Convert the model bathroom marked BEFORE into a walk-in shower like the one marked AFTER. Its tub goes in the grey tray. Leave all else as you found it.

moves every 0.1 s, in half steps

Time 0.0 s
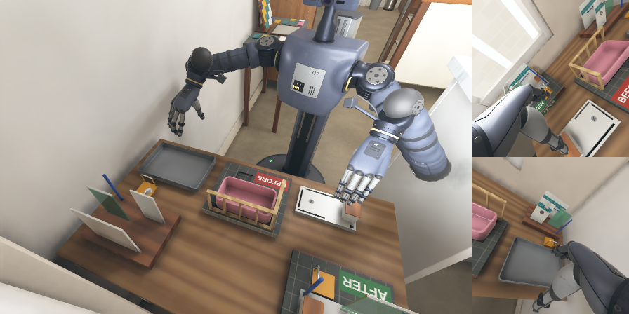C547 R454621403500600500436500423096t515488623i521606624m504606625r487607622l472604602e452611491 L569617334500600500564500577096t515512623i521394624m504394625r488393622l472396602e642624352

hold
R500498500 L500498500
R500492500e500492500 L500492500e500492500
R500484500e500484500 L500484500e500484500
R500474500e500474500 L500476500e500476500
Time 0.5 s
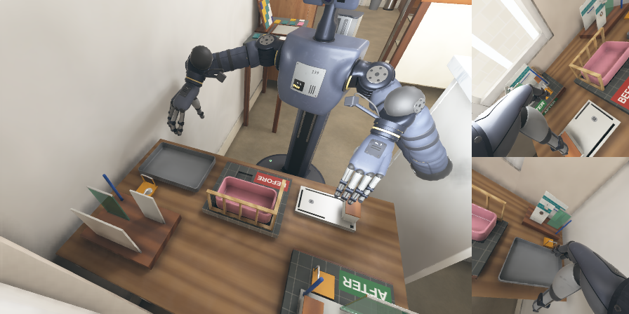C547 R454619403500600500436500423096t515488623i521606624m504606625r487607622l472604602e452609491 L569615334500600500564500577096t515512623i521394624m504394625r488393622l472396602e642623352

R500468500e500468500 L500468500e500468500
R500462500e500462500 L500460500e500462500
R502456501e500458500 L500454500e498456499
R502448501e501454498 L499448502e497452497
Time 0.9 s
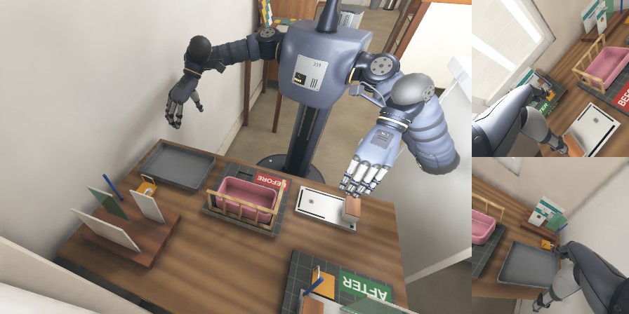C547 R454611403500600500436500423096t515488623i521606624m504606625r487607622l472604602e452601491 L569607334500600500564500577096t515512623i521394624m504394625r488393622l472396602e642615352

R500446500e499452498 L501448502e497452497
R500454500e500456500 L502454501e498458499
R500456500e500458500 L500456500e500458500
R500456500e500458500 L500458500e500456500
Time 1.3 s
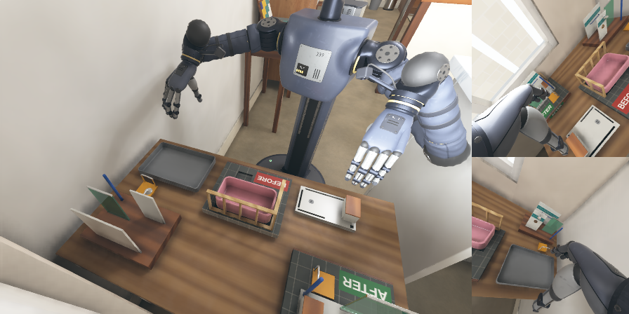C547 R454601403500600500436500423096t515488623i521606624m504606625r487607622l472604602e452591491 L569596334500600500564500577096t515512623i521394624m504394625r488393622l472396602e641605352

R499460502e499460502 L500460500e502458501
R499460502e499460502 L500460500e500460500
R500460500e500460500 L500460500e500460500
R500460500e500460500 L500460500e500460500
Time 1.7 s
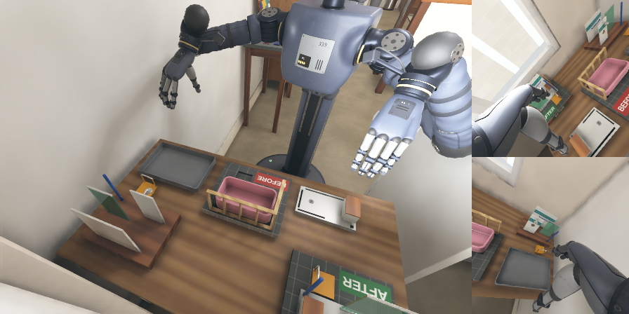C547 R454593403500600500436500423096t515488623i521606624m504606625r487607622l472604602e452583491 L569589334500600500564500577096t515512623i521394624m504394625r488393622l472396602e641596352

R500462500e500460500 L500462500e502460501
R500462500e500460500 L502458501e504458501
R501500502 L501500502500500500500
hold
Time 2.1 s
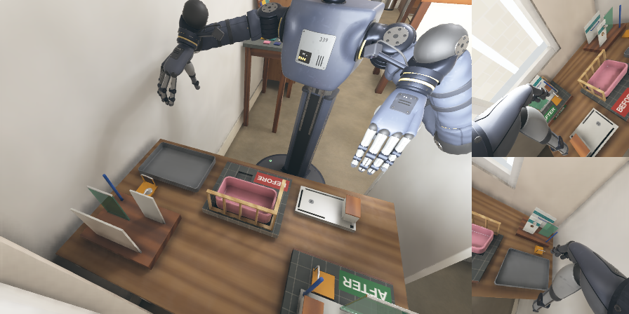C547 R454589403500600500436500423096t515488623i521606624m504606625r487607622l472604602e452580491 L568586334500600501564499576096t515512623i521394624m504394625r488393622l472396602e641594352

hold
R500500500
hold
R502498501 L496498499
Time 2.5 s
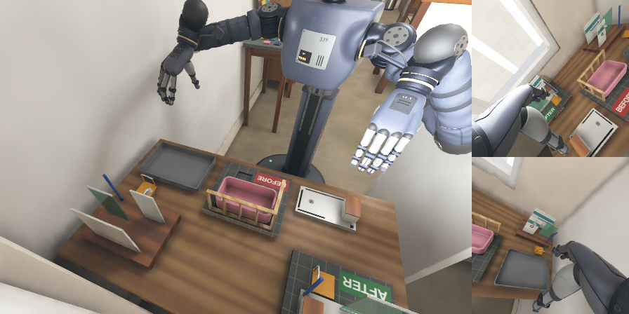C547 R454589403500600500436500423096t515488623i521606624m504606625r487607622l472604602e452580491 L568586334500600501565499576096t515512623i521394624m504394625r488393622l472396602e641594352

L475498491e490482491
L450500485e484466483
L500500500
hold
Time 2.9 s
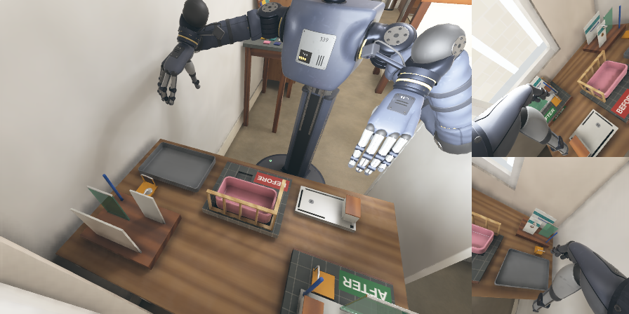C547 R454589403500600500436500423096t515488623i521606624m504606625r487607622l472604602e452580491 L567586334500600501564499576096t515512623i521394624m504394625r488393622l472396602e640593351

hold
hold
hold
L475514508e501492496
L451532514e496484493
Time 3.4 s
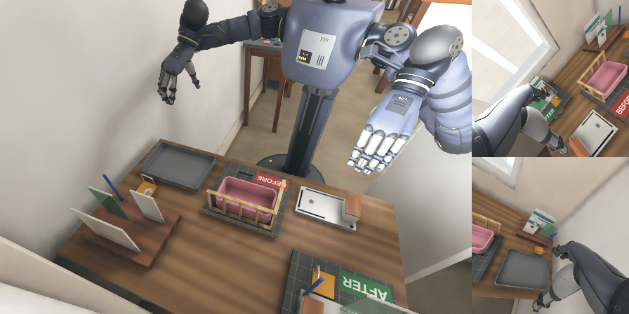C547 R454589403500600500436500423096t515488623i521606624m504606625r487607622l472604602e452580491 L565587335500600501565499576096t515512623i521394624m504394625r488393622l472396602e640593351

L435542518e490478489
R502500501 L499504502500500500500
hold
hold
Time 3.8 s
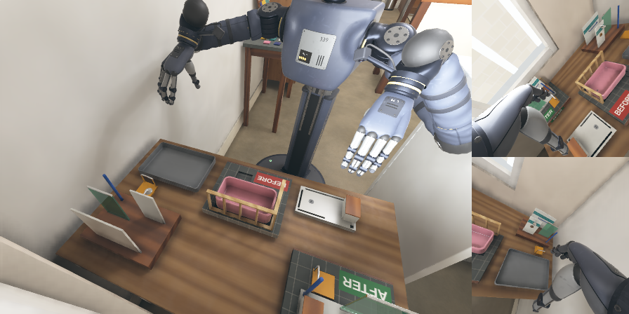C547 R454589403500600500436500423096t515488623i521606624m504606625r487607622l472604602e452580491 L564588335500600501565499576096t515512623i521394624m504394625r488393622l472396602e640593351

hold
hold
R500504500 L500504500
R500516500e500516500 L500516500e500516500
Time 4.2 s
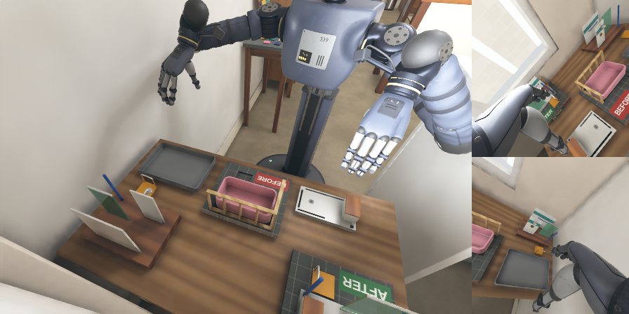C547 R454590403500600500436500423096t515488623i521606624m504606625r487607622l472604602e452580491 L564589335500600501565499576096t515512623i521394624m504394625r488393622l472396602e640593351

R500532500e500532500 L500530500e498532499
R500540500e501542498 L500540500e498540499
R498534499e499538498 L498534499e499536498
R500522500e499524498 L500522500e499524498
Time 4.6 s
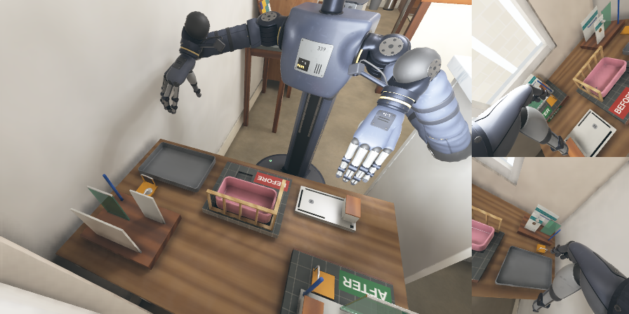C547 R454597403500600500436500423096t515488623i521606624m504606625r487607622l472604602e452588491 L564596335500600501565499576096t515512623i521394624m504394625r488393622l472396602e640601351

hold
hold
hold
hold
hold
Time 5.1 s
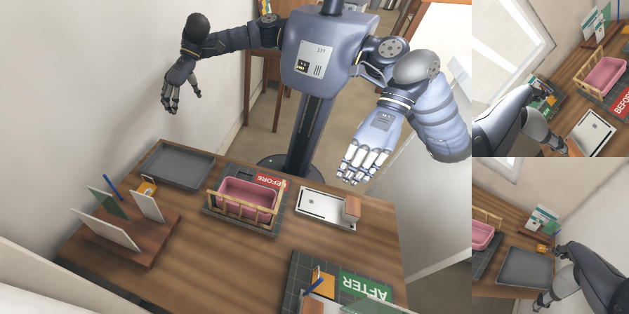C547 R454598403500600500436500423096t515488623i521606624m504606625r487607622l472604602e452589491 L564597335500600501565499576096t515512623i521394624m504394625r488393622l472396602e640602351

L496502499
L484506500502500501500
L459516497e479498494
L435526497501500502500e469492492
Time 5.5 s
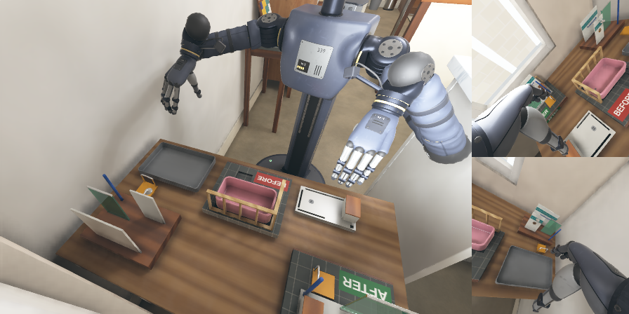C547 R454598403500600500436500423096t515488623i521606624m504606625r487607622l472604602e452589491 L562598335500600502565499576096t515512623i521394624m504394625r488393622l472396602e637602350

L420534497e461492490
L419536499e458492489
L432532500498498501500e461492492
L452524500e472492495
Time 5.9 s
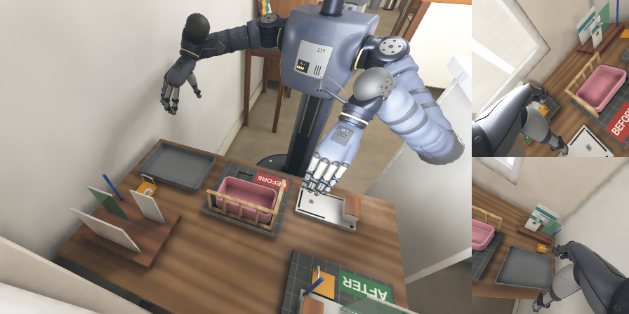C547 R454598403500600500436500423096t515488623i521606624m504606625r487607622l472604602e452589491 L544605334499600502564499577096t515512623i521394624m504394625r488393622l472396602e629600348

L477512502498500501500
hold
L500498500
L500500500
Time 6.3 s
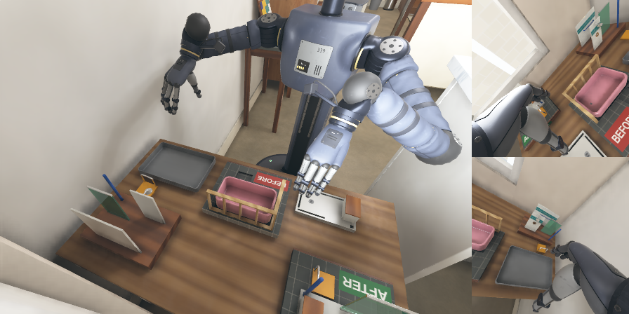C547 R454598403500600500436500423096t515488623i521606624m504606625r487607622l472604602e452589491 L541607334499600501564500577096t515512623i521394624m504394625r488393622l472396602e627599348

hold
R500498500 L500498500
R500490500e501492498 L500490500e500488500
R500480500e500480500 L500480500e500478500
R500470500e500470500 L502470501e500470500
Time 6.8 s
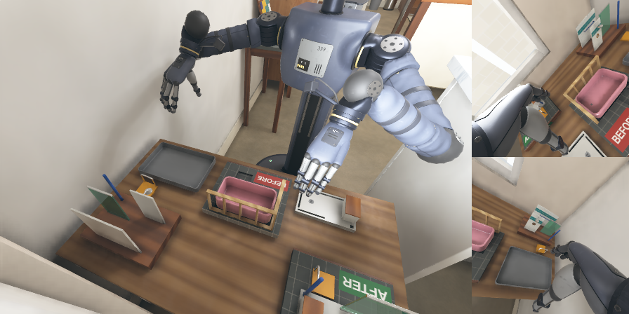C547 R454596403500600500436500423096t515488623i521606624m504606625r487607622l472604602e452587491 L541606334499600501564500577096t515512623i521394624m504394625r488393622l472396602e627597348

R501462502e500464500 L502462501e500464500
R502454501e501458498 L500454500e498456499
R500446500e499452496 L500446500e496450499
R500448500e499452498 L499448502e496452499
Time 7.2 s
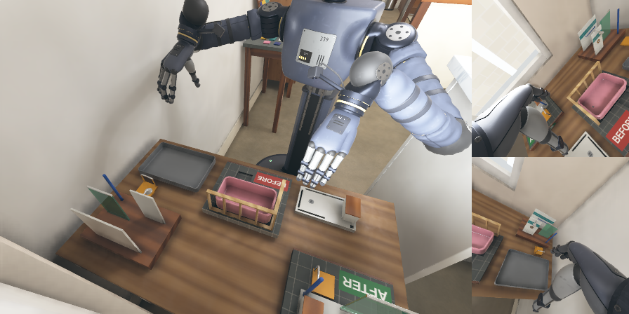C547 R454586403500600500436500423096t515488623i521606624m504606625r487607622l472604602e452578490 L541595334499600501564500577096t515512623i521394624m504394625r488393622l472396602e627588347

R500454500e500454500 L500454500e498456499
R500460500e499458502 L500460500e500458500
R500462500e499460502 L500462500e500460500
R500462500e500462500 L502462501e500462500
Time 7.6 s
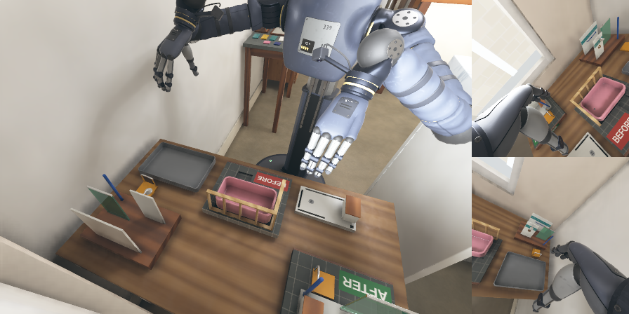C547 R454577403500600500436500423096t515488623i521606624m504606625r487607622l472604602e452568490 L541586334499600501564500577096t515512623i521394624m504394625r488393622l472396602e626579347

R500462500e500464500 L502462501e500462500
R500462500e500464500 L500462500e500462500
R502462501e500462500 L500462500e500462500
R500462500e500462500 L500462500e500462500
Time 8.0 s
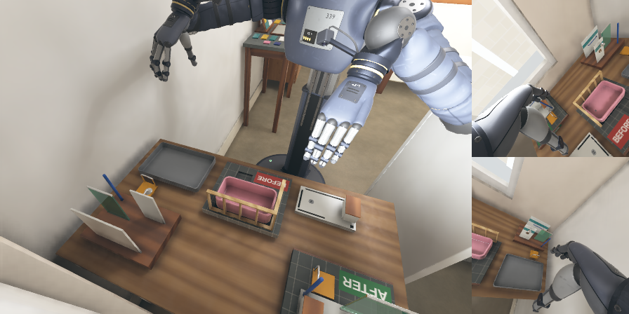C547 R454569403500600500436500423096t515488623i521606624m504606625r487607622l472604602e452560490 L541578334499600501564500577096t515512623i521394624m504394625r488393622l472396602e626571347

R500462500e500462500 L500462500e500462500
R500462500e500462500 L500462500e500462500
R502464501e499462502 L500464500e500462500
R499464502e499464502 L499464502e500464500
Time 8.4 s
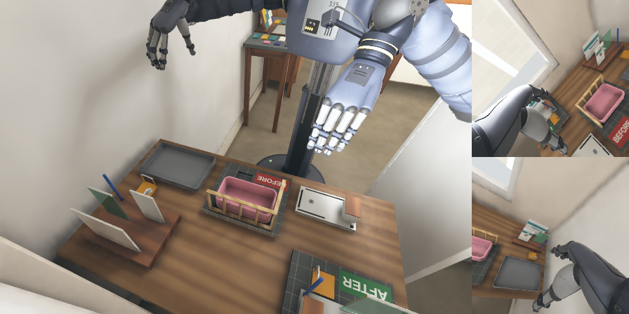C547 R454561403500600500436500423096t515488623i521606624m504606625r487607622l472604602e452552490 L541570334499600501564500577096t515512623i521394624m504394625r488393622l472396602e627563347

R499464502e500466500 L500464500e500464500
R500464500e500466500 L500464500e499464502
R500460500e500460500 L500460500e499460502
R500456500e500454500 L499456502e498456499
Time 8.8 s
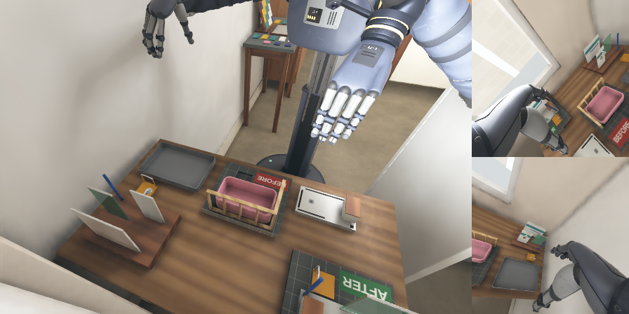C547 R454553403500600500436500423096t515488623i521606624m504606625r487607622l472604602e452544490 L541562334499600501564500577096t515512623i521394624m504394625r488393622l472396602e626555347

R502460501e500458500 L502460501e500458500
R502460501e500460500 L502460501e500460500
R500458500e500460500 L500460500e500460500
R500462500e500462500 L500462500e500460500
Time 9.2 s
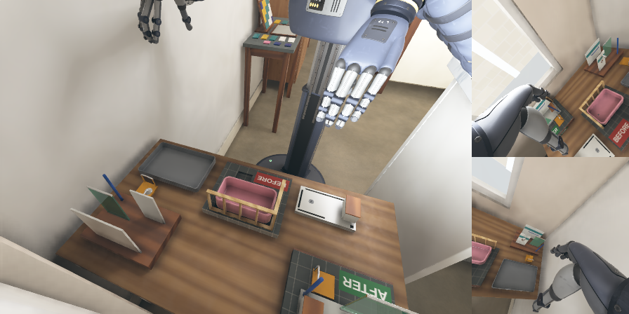C547 R454544403500600500436500423096t515488623i521606624m504606625r487607622l472604602e452535490 L541553334499600501564500577096t515512623i521394624m504394625r488393622l472396602e627546347

R500470500e501466502 L500470500e502464501
R500480500e501472504 L500478500e503472503
R500490500
hold
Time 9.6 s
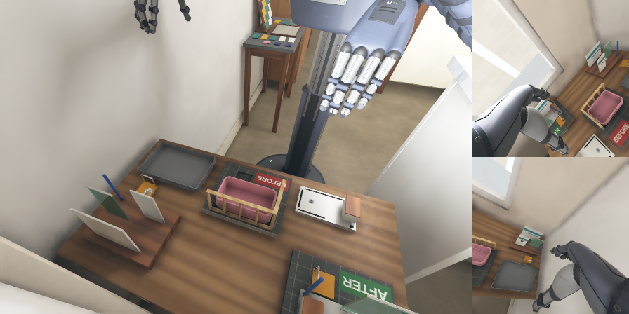C547 R454539403500600500436500423096t515488623i521606624m504606625r487607622l472604602e452530491 L541548334499600501564500577096t515512623i521394624m504394625r488393622l472396602e627541348

hold
hold
hold
hold
hold
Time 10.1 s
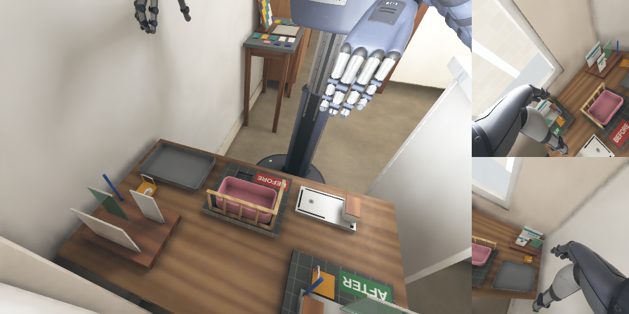C547 R454539403500600500436500423096t515488623i521606624m504606625r487607622l472604602e452530491 L541548334499600501564500577096t515512623i521394624m504394625r488393622l472396602e627541348

Li501500500r500513502l500503502
Li502500500m501500500r500540494l502524507
Lm502500500r502562468l506556494
Li502500500r502553450l507562466
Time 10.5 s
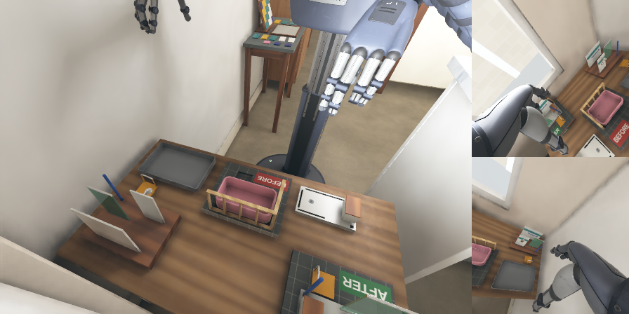C547 R454539403500600500436500423096t515488623i521606624m504606625r487607622l472604602e452530491 L541548334499600501564500577096t515512623i523394624m505394625r488446605l476436606e627541348

Lr502526453l504540454
Lr501506473l502512463
Ll500500487
Lr500499497l501500497
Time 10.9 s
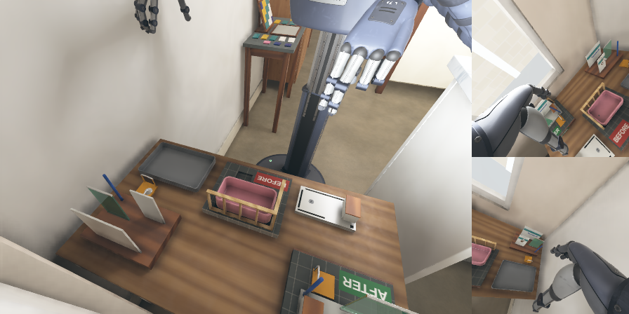C547 R454539403500600500436500423096t515488623i521606624m504606625r487607622l472604602e452530491 L541548334499600501564500577096t515512623i524395624m506394625r490460568l478462563e627541348

R500500500 Lr500500498l501500498
R503508497500498500500
R510518492499496502500
R516530486501492504500e507528489
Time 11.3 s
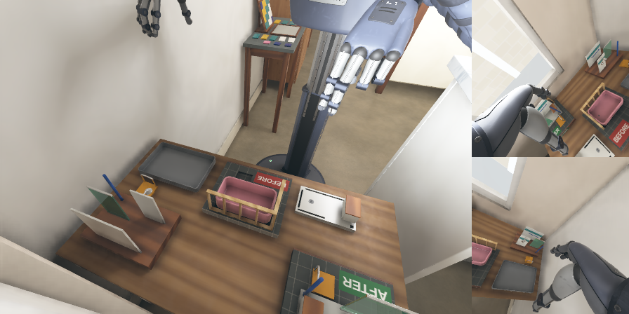C547 R455541403500600500437500422096t515488623i521606624m504606625r487607622l472604602e452531491 L541548334499600501564500577096t515512623i524395624m506394625r490460566l479462561e627541348

R524542481501490504500e510540484 Ll500499499
R529554477501486504500e514548485
R538564473499484504500e518554486
R547570473497482503500e524564488
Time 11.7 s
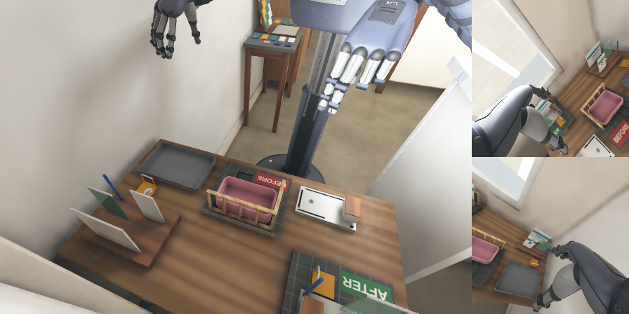C547 R462554397496600500446498416096t515488623i521606624m504606625r487607622l472604602e455541487 L541548334499600501564500577096t515512623i524395624m506394625r490460566l479461560e627541348

R556576476497482505500e530572489
R564580478495480505500e539580492
R572582480493480504500e549586496
R577580483491480502500e555590502
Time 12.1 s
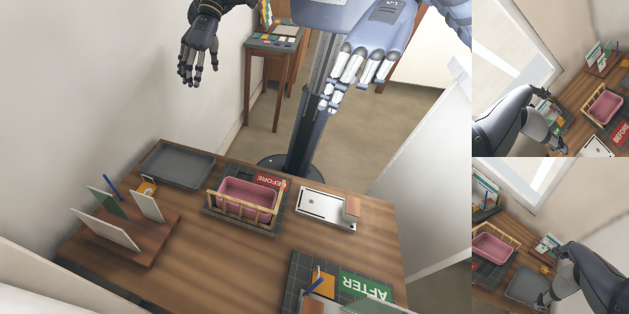C547 R474569393494600496458493410096t515488623i521606624m504606625r487607622l472604602e463557486 L541548334499600501564500577096t515512623i524395624m506394625r490460566l479461560e627541348

R584574489489480501500e564590507
R586568494487482501500e575590514
R587562501485486502500e583586522
R583554506485488500500e590580528
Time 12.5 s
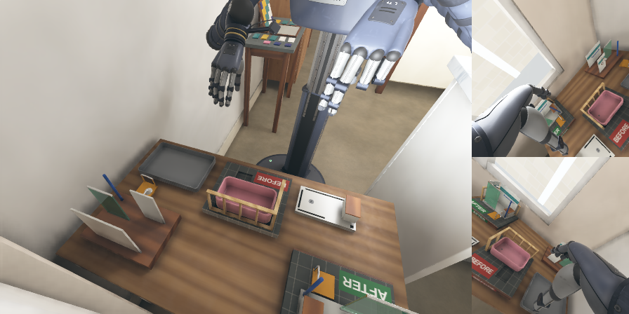C547 R494585391494599484471483406096t515488623i521606624m504606625r487607622l472604602e478576489 L541548334499600501564500577096t515512623i524395624m506394625r490460566l479461560e627541348

R581544514485492500500e596574534
R574536518485496500500e602564538
R565528521487498501500e603554542
R555522525489502501500e602544544
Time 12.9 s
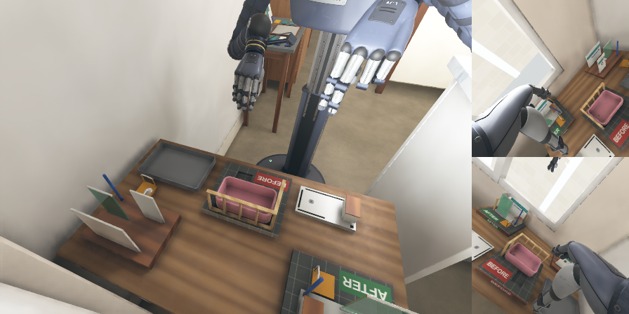C547 R508591394494597475474475407096t515488623i521606624m504606625r487607622l472604602e499590497 L541548334499600501564500577096t515512623i524395624m506394625r490460566l479461560e627541348

R547516527489504501500e602534546
R538512529491506502500e598524545
R529508531493508502500e590516541
R521506530495510503500e583508539
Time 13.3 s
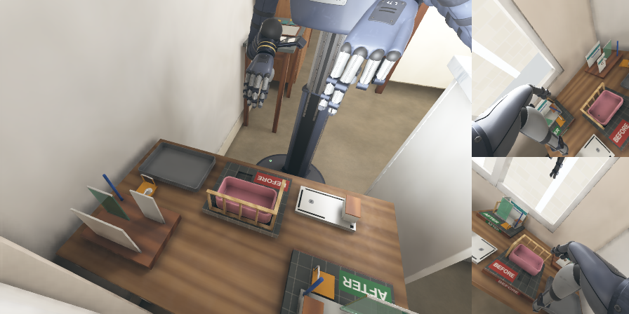C547 R517594401492595469469468410096t515488623i521606624m504606625r487607622l472604602e520596506 L541548334499600501564500577096t515512623i524395624m506394625r490460566l479461560e627541348

R515504529497510503500e574502534
R510504525499508504500e564498530
R506504522499506502500e551498524
R506502518499506502500e540498519
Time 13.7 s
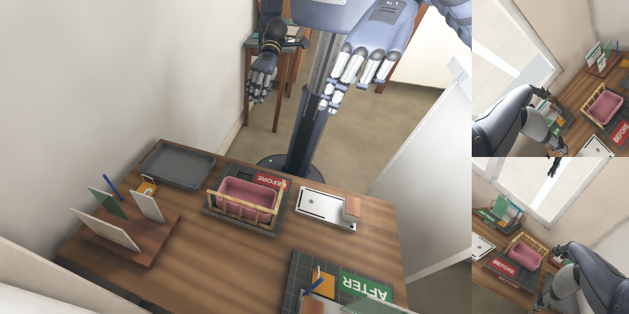C547 R518595406488594468465466413096t515488623i521606624m504606625r487607622l472604602e534596513 L541548334499600501564500577096t515512623i524395624m506394625r490460566l479461560e627541348

R502502515e527498514
Re517498507
R499500502500502500500
hold
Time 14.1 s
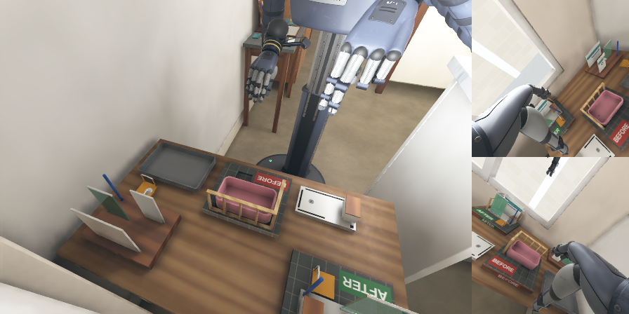C547 R519595407487594468463466414096t515488623i521606624m504606625r487607622l472604602e538595515 L541548334499600501564500577096t515512623i524395624m506394625r490460566l479461560e627541348

hold
hold
B503500502
B514500507
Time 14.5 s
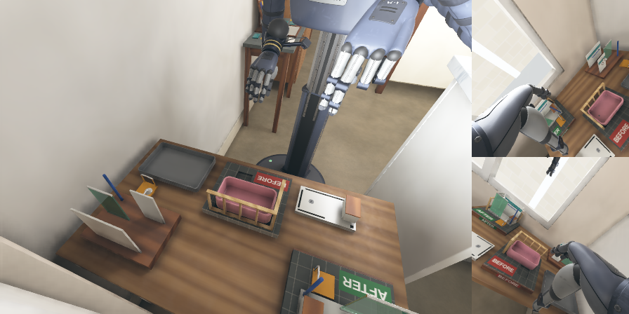C547 R519595407487594468464465413096t515488623i521606624m504606625r487607622l472604602e538595514 L541548334499600501564500577096t515512623i524395624m506394625r490460566l479461560e627541347

B528500515
L494504492 B542501523
L493508486 B553501529
B559502532
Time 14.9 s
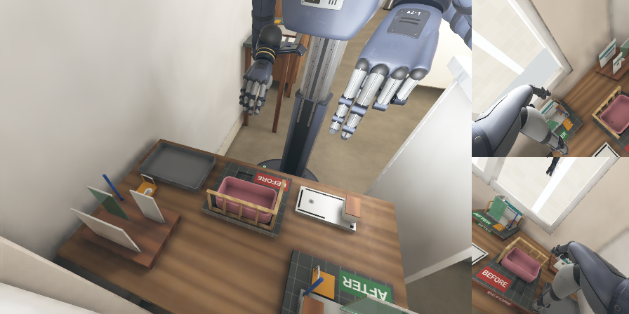C547 R513595391488594467469465412096t515488623i521606624m504606625r487607622l472604602e526595499 L540548319499600500559501580096t515512623i524395624m506394625r490460566l479461560e625541337

B560502532
B558502531
B551501526
B540501521
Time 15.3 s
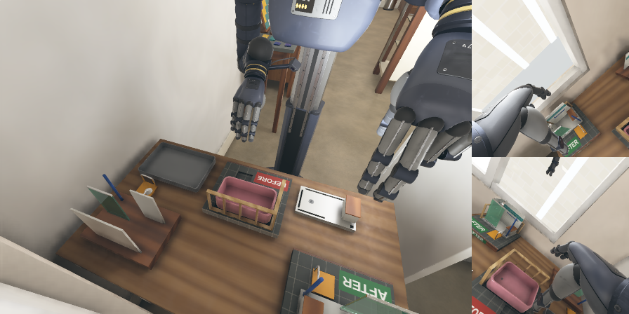C547 R505595362492594467478466409096t515488623i521606624m504606625r487607622l472604602e509595473 L539549293499600501551500586096t515512623i524395624m506394625r490460566l479461560e623541322

B527501514
L502496509 B513500507
hold
L503494511
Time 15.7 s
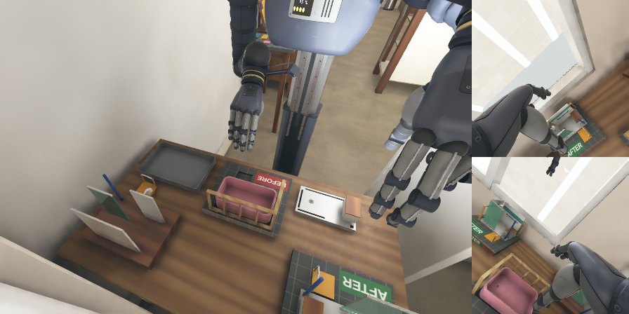C547 R504595356493594467479466408096t515488623i521606624m504606625r487607622l472604602e505595466 L539549288499600501550500587096t515512623i524395624m506394625r490460566l479461560e622541317

hold
hold
hold
hold
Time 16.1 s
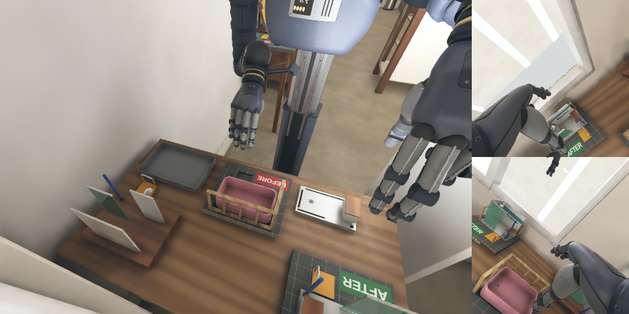C547 R504595357493594467479466408096t515488623i521606624m504606625r487607622l472604602e505595466 L539549288499600501550500587096t515512623i524395624m506394625r490460566l479461560e622541318

hold
hold
hold
hold
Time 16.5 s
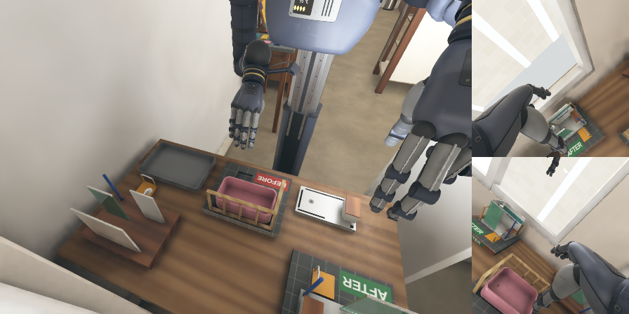C547 R505595357492594466479466408096t515488623i521606624m504606625r487607622l472604602e505595466 L540548289499600501550500587096t515512623i524395624m506394625r490460566l479461560e622541318

R501526498t500507501i500493501m500492500r500493500l500495503e470498511 L507514506500490500500t500493501i500511501m500508500
R502554499t500512501i500488501m500488500r500488500l500491505e441494519 L515528514501480498500t500488501i500514501m500512500
R504580501t500512501i500488501m500488500r500488500e445492529 L523542523499472498500t500488501m500512500
R504594501t500513500i500488500m500488500r500488500l501490504e475490531 L527552530499466496500t500494500m500505500
